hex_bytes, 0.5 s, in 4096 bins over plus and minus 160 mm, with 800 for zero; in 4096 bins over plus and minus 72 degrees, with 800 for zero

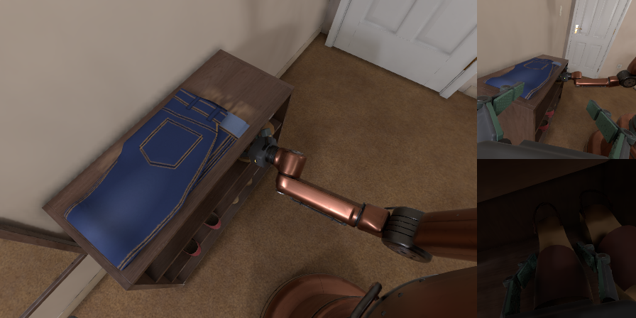R -31 769 488, -77 31 55, 58 0 81, 96. L -207 499 -81, 35 27 90, 91 11 -39, 138. Camera 1232, 0 89 46, 100 0 0

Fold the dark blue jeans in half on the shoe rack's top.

7AD8035BD8008008004E5800800800800800800000
